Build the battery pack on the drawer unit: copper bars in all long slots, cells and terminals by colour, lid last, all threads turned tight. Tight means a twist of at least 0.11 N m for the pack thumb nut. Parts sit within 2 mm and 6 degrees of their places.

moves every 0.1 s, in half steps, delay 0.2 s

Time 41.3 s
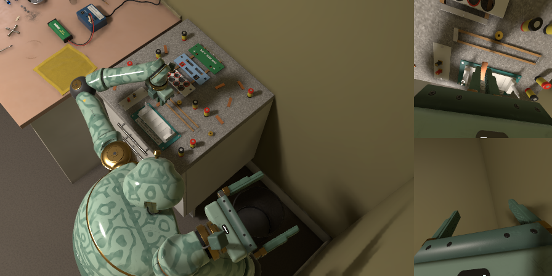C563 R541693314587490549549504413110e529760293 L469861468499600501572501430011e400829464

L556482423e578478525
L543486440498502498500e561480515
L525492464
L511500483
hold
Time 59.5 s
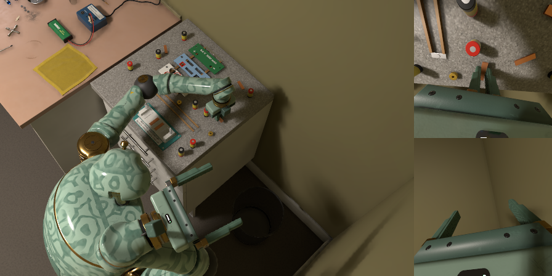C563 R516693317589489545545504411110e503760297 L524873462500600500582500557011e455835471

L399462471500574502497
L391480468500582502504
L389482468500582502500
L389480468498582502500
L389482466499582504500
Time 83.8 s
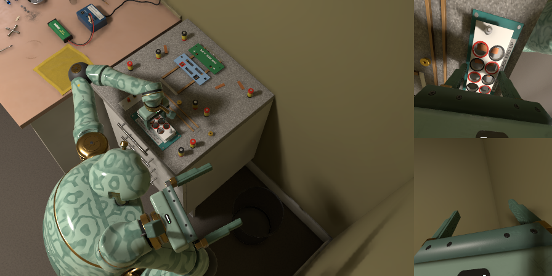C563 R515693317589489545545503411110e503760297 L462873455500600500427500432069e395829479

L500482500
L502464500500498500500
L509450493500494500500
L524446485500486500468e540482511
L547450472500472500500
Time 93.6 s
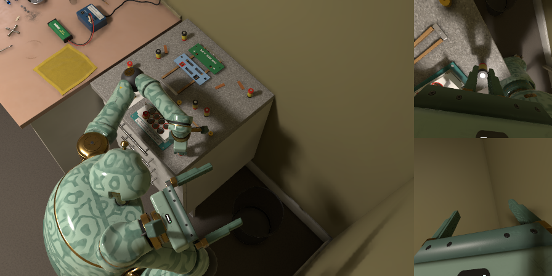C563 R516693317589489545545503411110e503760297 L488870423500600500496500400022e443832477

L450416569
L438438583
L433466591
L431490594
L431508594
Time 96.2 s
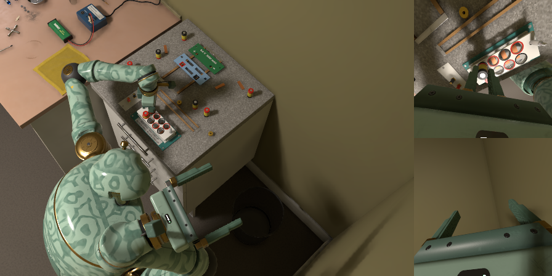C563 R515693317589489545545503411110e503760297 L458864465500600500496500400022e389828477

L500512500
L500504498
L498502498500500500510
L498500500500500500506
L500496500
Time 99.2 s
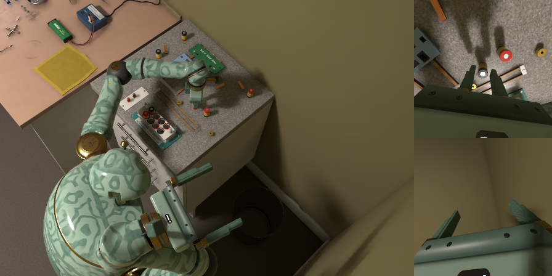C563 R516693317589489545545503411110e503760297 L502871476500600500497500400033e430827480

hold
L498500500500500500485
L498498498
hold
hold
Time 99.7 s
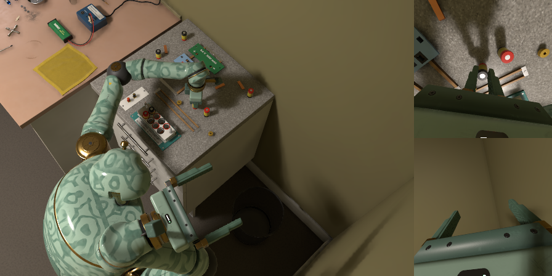C563 R516693317589489545545503411110e503760297 L502872477500600500497500400022e430828480

L498488498502500500494
L496472499
L483460492500500500500
L463458481
L440460469
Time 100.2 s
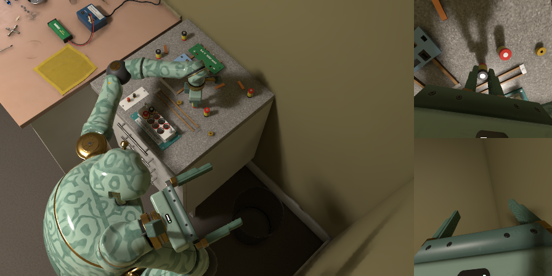C563 R516693317589489545545503411110e503760297 L501869476500600500497500400022e430826480

L420466460
L407470453
L403472452
L403472450
L403472450
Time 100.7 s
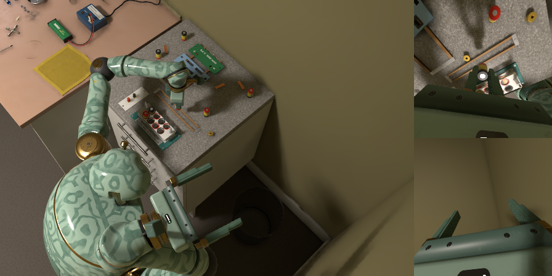C563 R515693317589489545545503411110e503760297 L482859467501600501497501400022e416824481

L414486455
L429508465
L453524476
L474530487
L489524493
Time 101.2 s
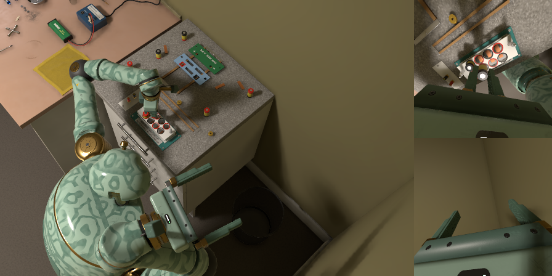C563 R515693317589489545545503411110e503760297 L460857456501600501497501400022e397825479

hold
hold
hold
L500502500
L500506500
L500506500
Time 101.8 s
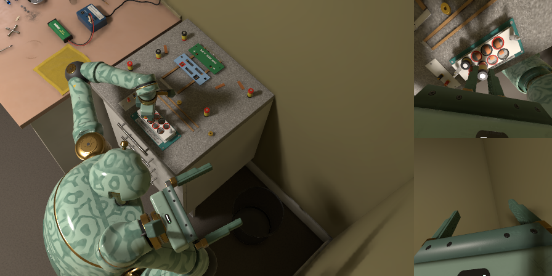C563 R515693317589489545545503411110e503760297 L458861454500600500497500400022e393827478

L500506498
L498506498
L498506500
hold
hold
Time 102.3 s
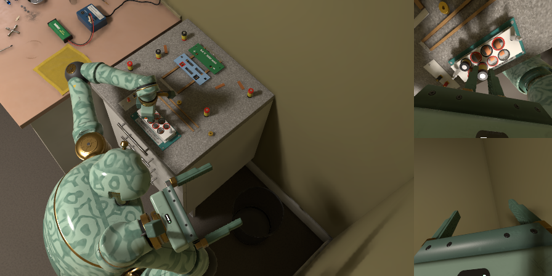C563 R515693317589489545545503411110e503760297 L458863454500600500497500400022e393827478

hold
L500512498
L500526498
L500522500
L498512500
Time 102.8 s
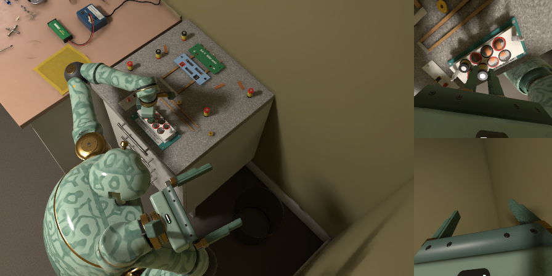C563 R515693317589489545545503411110e503760297 L458866454500600500497500400022e392827478

L498504498
L500502498500500500510
L500500500500500500506
L500496500
L498482500
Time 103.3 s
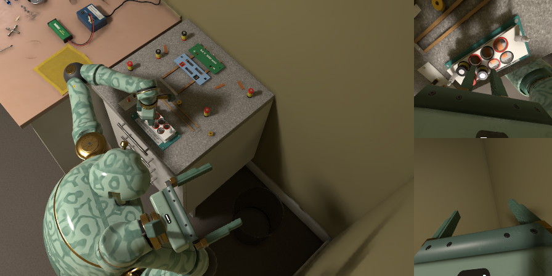C563 R515693317589489545545503411110e503760297 L458868454500600500497500400032e391828478

L500468500
L504468499
L510476501500500500508
L533488508
L560496514
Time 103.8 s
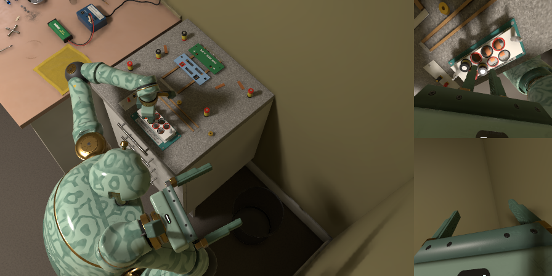C563 R515693317589489545545503411110e503760297 L459863455500600500497500400033e393827478

L587500521e584484513
L608502526
L619500529
L621502529
L621502531
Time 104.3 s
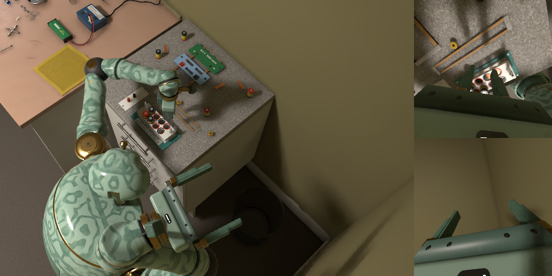C563 R515693317589489545545503411110e503760297 L480862460499600500497500400036e411824481

L614502528
L598500524
L577502518
L546508512
L519514506
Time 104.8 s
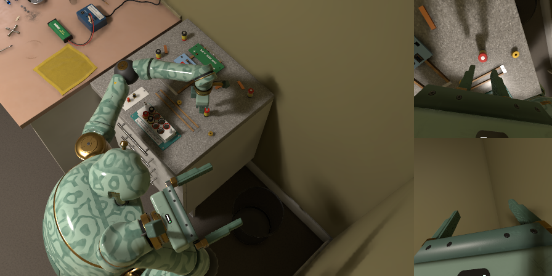C563 R516693317589489545545504411110e503760297 L509863467499600499497499400036e438822478

L504510503
hold
hold
hold
L498518496500500500497
L497534494500500500497
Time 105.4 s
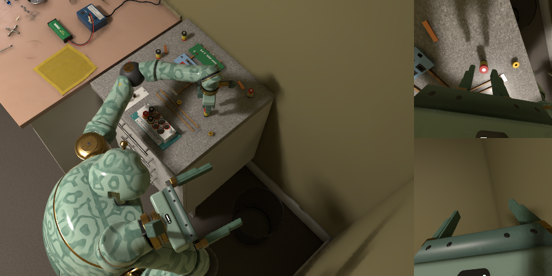C563 R516693317589489545545503411110e503760297 L514865468500600500497500400036e443823476

L499534496
L500522498
L498510500
L498504500
hold
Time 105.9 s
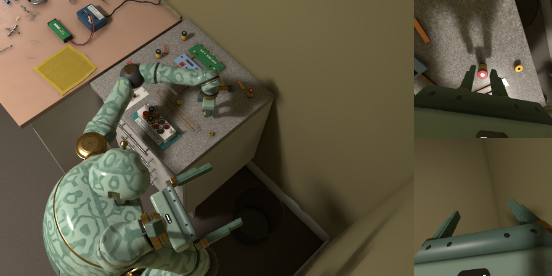C563 R516693317589489545545503411110e503760297 L514871467500600500497500400033e443826476

hold
L500498498500500500485
hold
hold
L498500500
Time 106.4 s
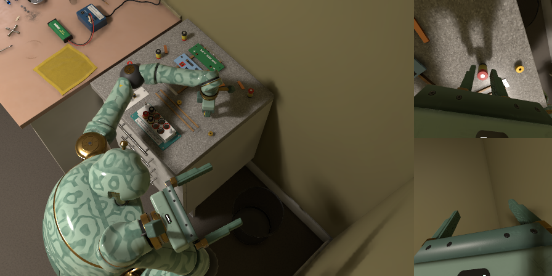C563 R516693317589489545545503411110e503760297 L513872467500600500497500400031e443826476

L498496500
L496482501500500500494
L490466497
L467462494
L444466491
L420472488
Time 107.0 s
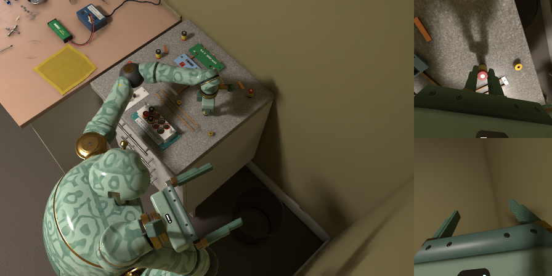C563 R516693317589489545545503411110e503760297 L513869467500600500497500400022e442825477

L401476484
L391478482
L389478480
L389484480
L393492482
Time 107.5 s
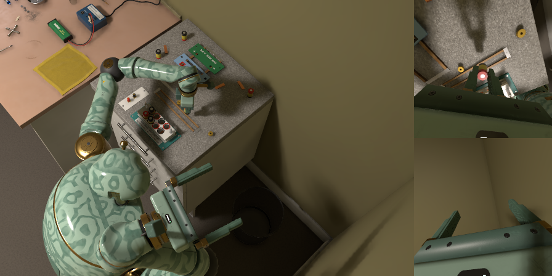C563 R516693317589489545545503411110e504760297 L491862464501600500497500400022e422823481

L409496485
L430498489
L459506493
L481510496
L494508499
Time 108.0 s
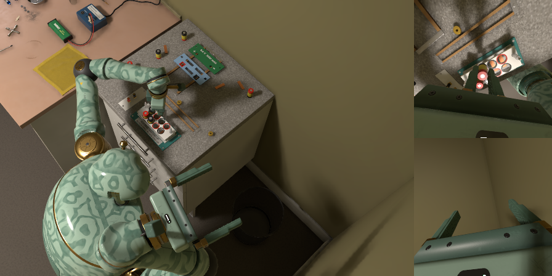C563 R515693317589489545545503411110e503760297 L466859460500600500497500400022e399825479

hold
hold
hold
L500502498
L500506498
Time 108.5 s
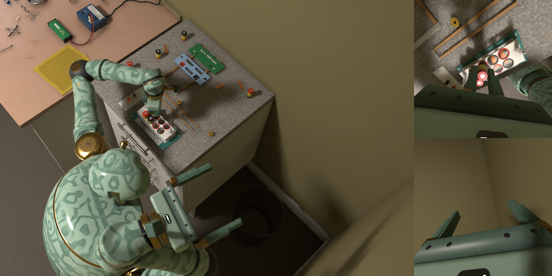C563 R515693317589489545545503411110e503760297 L464861460500600500497500400022e397826479

L500506498
L500504500
L500506500
L498506500
hold
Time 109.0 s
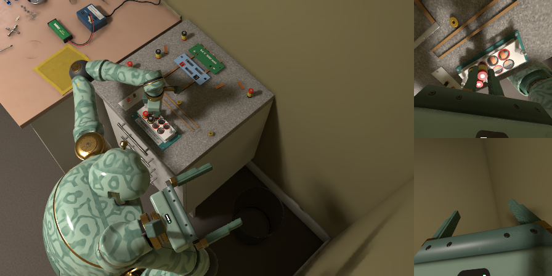C563 R515693317589489545545503411110e503760297 L464863459500600500497500400022e397826479

hold
L500500498
hold
L500502500
L500512500
L500524500
L498522498
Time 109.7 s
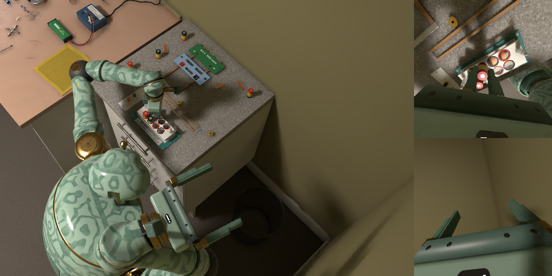C563 R515693317589489545545503411110e503760297 L464864459500600500497500400022e396826479

L498512498
hold
L500500500500500500510
L500500500500500500506
hold
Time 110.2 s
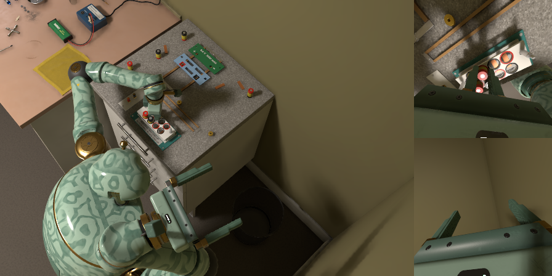C563 R515693317589489545545503411110e503760297 L464868459500600500497500400022e395827479

hold
L500496500
L500482500
L500468500
L500466502
L505476507500500500508
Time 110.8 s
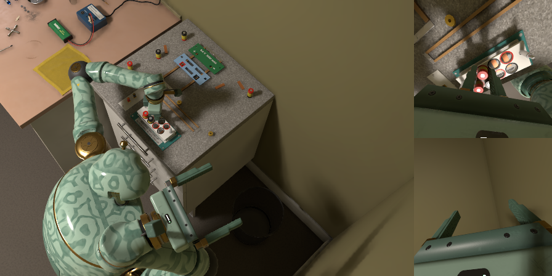C563 R515693317589489545545503411110e503760297 L464867460500600500497500400028e396827479

L519488526500504500500
L538496546500508500500
L555500568500510500500
L567500582502512500500
L572500590502514500500
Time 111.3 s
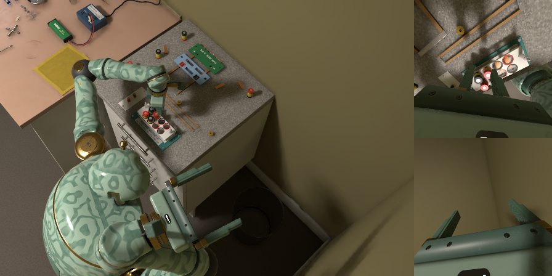C563 R515693317589489545545503411110e503760297 L468862465500600500494500400036e400826480

L575500593502514500500
L575500595502514500500
L575500593502514498500
L575502593502514498500
L572500590504514499500
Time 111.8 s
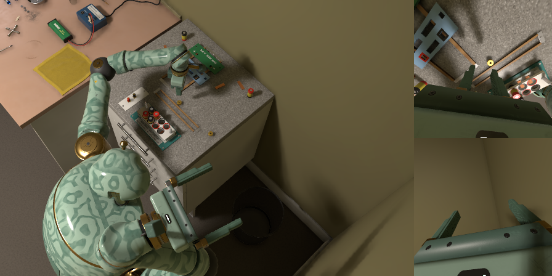C563 R515693317589489545545503411110e503760297 L487862489499600499482499402036e418823481

L560500575504510499500
L548500558504508498500
L529508537
L512514517
L503510506502502500500
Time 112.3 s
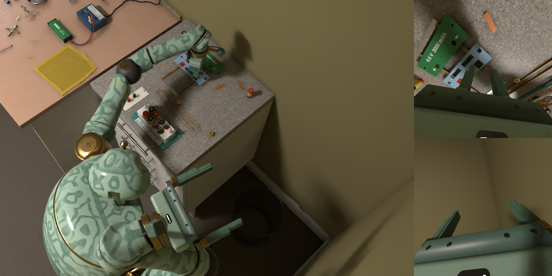C563 R516693317589489545545504411110e503760297 L504863510500600499471499404036e442820476

hold
hold
B500500499
B503502490
B507504475
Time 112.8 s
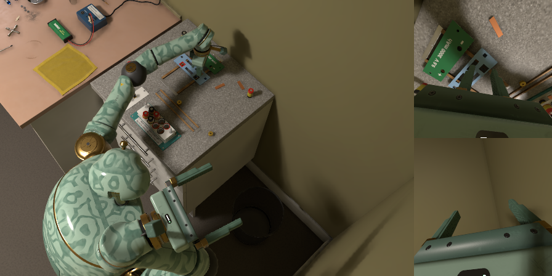C563 R516693317589489545545503411110e503760297 L506865512500600500470500405036e445821475

B512507459
B516509448
L500500500 B517510443
B516509446
B513507455
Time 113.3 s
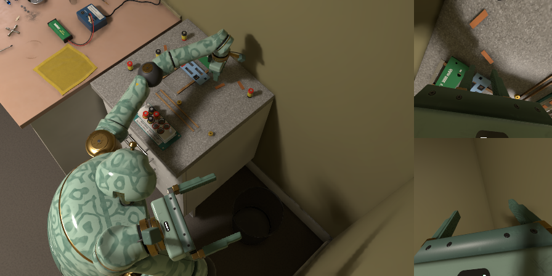C563 R516693310593489535535503407110e502760291 L528865504500600500460500409036e463821475

B509505469
B504502486
hold
hold
hold
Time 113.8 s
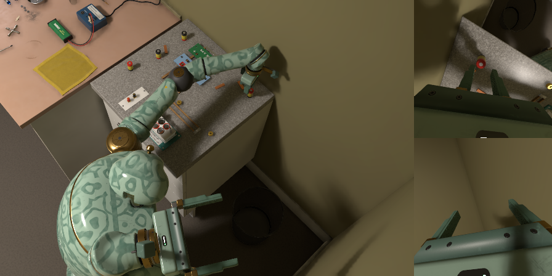C563 R516693300597489521522504402110e499760284 L556865491500600500447500415036e487821471

hold
hold
hold
L507488502
L514482503
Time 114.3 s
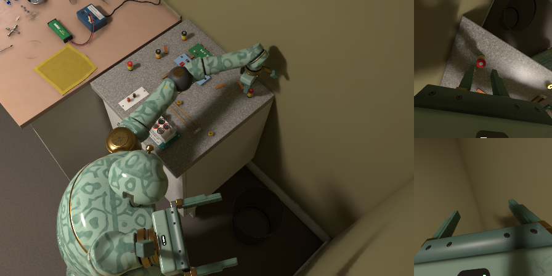C563 R516693300597489522522503403110e499760284 L555865491500600500447500415036e487821471

L513494501
L509510501
L503512501
L501504502
hold
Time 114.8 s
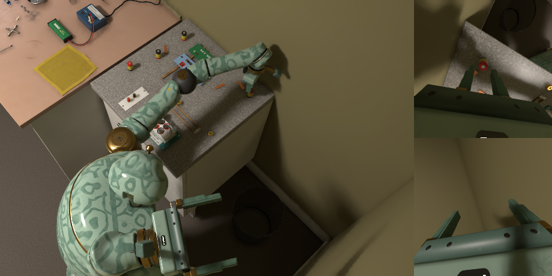C563 R516693300597489522522503403110e499760284 L558865492500600500447500415036e490820468

hold
L502510495500500500497
L505520491500500500497
L504526494
L503526497
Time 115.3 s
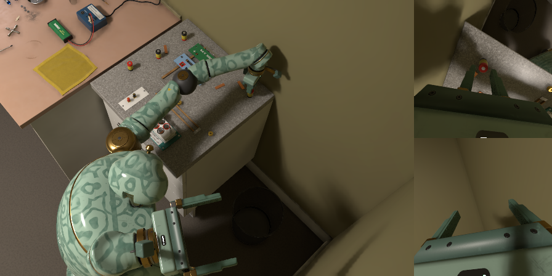C563 R516693300597489522522503403110e499760284 L558867492500600500447500415033e491821468

L499520498
L499510498
L498504501
L498502501500500500485
hold
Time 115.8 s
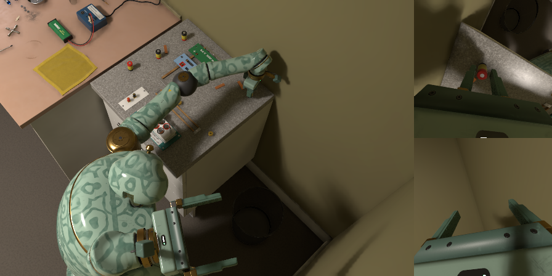C563 R516693300597489522522503403110e499760284 L559872491500600500447500415033e491824468

L500500500
hold
L499498498500500500494
L497482497
L494466490
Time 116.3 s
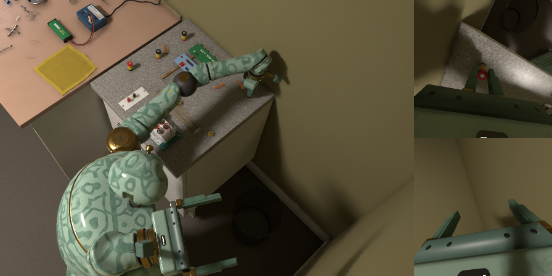C563 R516693300597489522522503403110e499760284 L559872491500600500447500415022e491824468

L484464470499496498500
L472472446500492500500
L458478422500488500500
L449480404500486500500
L443480394498484501500
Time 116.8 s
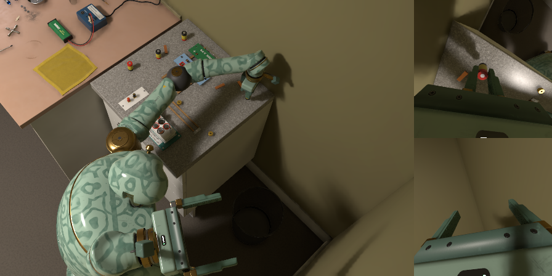C563 R516693300597489522522503403110e499760284 L555865483500600501451501413022e485822472

L444480391496484501500
L444480391496484501500
L444480391498484501500
L444480391498484501500
L444480391498484501500
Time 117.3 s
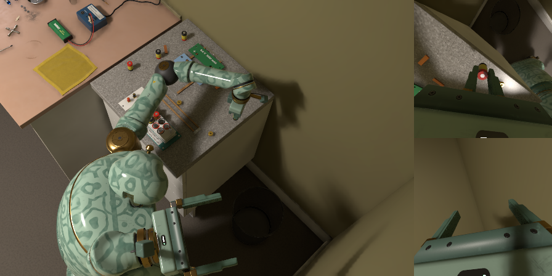C563 R516693300597489521522503403110e499760284 L540860455501600501464501407022e474822478

L442482392498484501500
L442482392498484501500e532508483
L444480391498484501500
L446480390498484501500
L444482391499484503500
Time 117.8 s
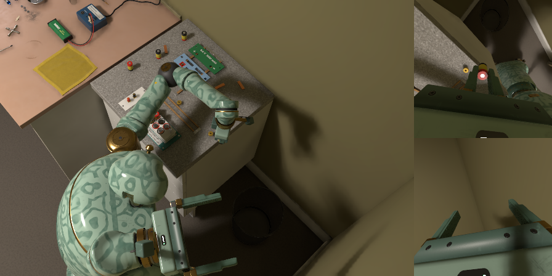C563 R516693300597489521522503402110e499760284 L525855426501600501478501402022e477823477

L445482395497484503500
L454480411496486501500e555490454
L465482432498490501500e544488459
L477488459
L490494480498498501500
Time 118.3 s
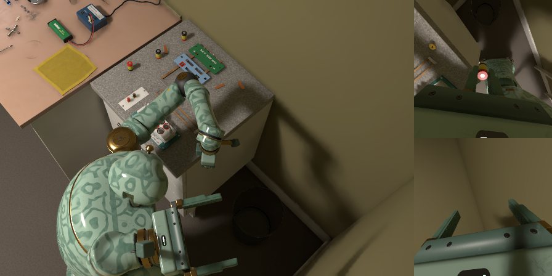C563 R516693300597489522522504403110e499760284 L512851401501600501492501400022e493822466

L495498493
hold
hold
hold
B499502500
B496507500
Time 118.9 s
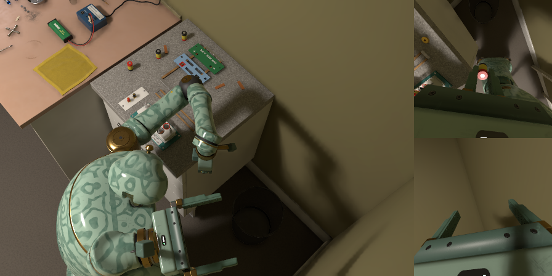C563 R516693300597489521522504403110e500760283 L510850397500600500493500400022e497822462

B491514501
B487522502
B483529502
B479534502
B476538503
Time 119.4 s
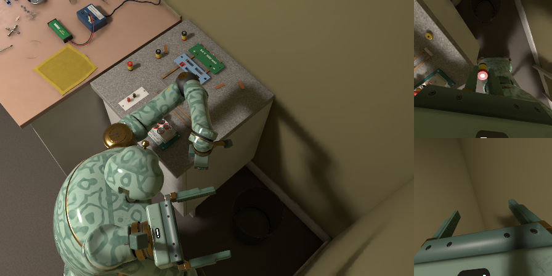C563 R512693305597489522522504403110e495760288 L506850402500600500493500400022e492822467

B474542503
B473545503
B473546503
B472545503
B473543503
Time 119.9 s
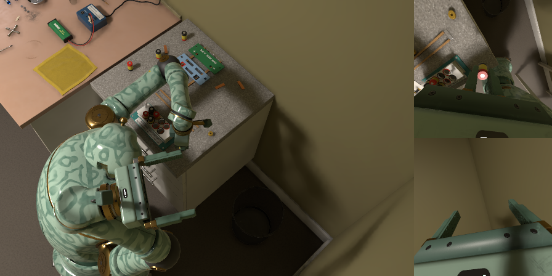C563 R495693325597489523523503403110e479760307 L488850421500600500494500400022e474822486

B475540503
B479536502
B482531502
B485524502
B489517502
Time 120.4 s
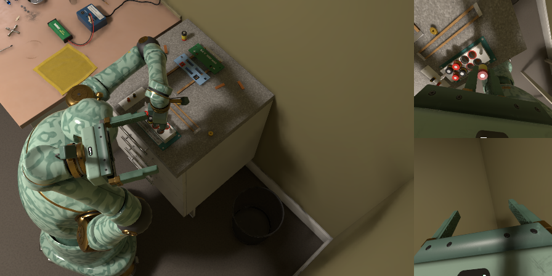C563 R477693345597489524524503403110e462760328 L470850441500600500495500400022e455822506

B494510501
L501500497
hold
hold
hold
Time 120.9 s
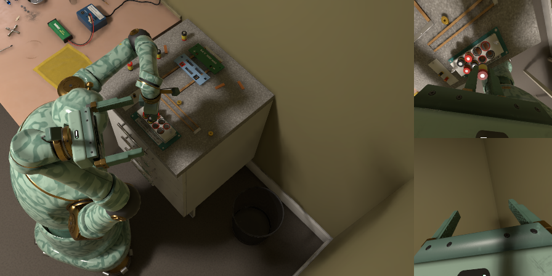C563 R471693353596489524525503403110e455760335 L463850449500600500496500400022e447822514

hold
hold
hold
hold
hold
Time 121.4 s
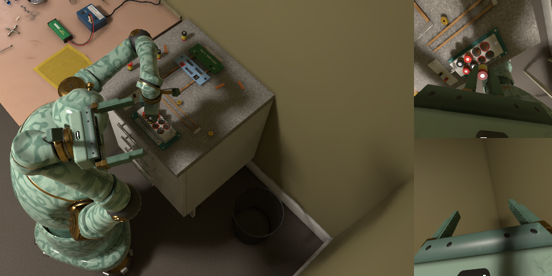C563 R472693352596489524525503403110e456760335 L463850448500600500496500400022e448822513

L498516501
L498536501500498500500
L498550501
L500552500
L497534499
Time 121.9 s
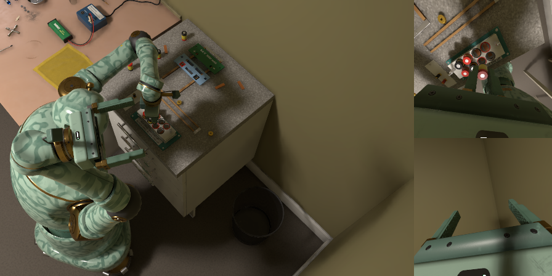C563 R472693352596489524525503403110e456760335 L463855449500600500497500400022e447825514

hold
hold
L500498500
hold
hold
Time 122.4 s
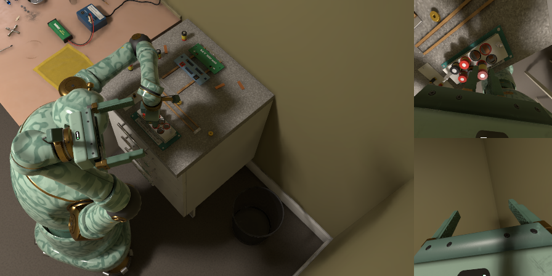C563 R471693352596489524525503403110e455760335 L463861449500600500497500400022e447830515

L499502503
L500504506
hold
L498502501
L497502499
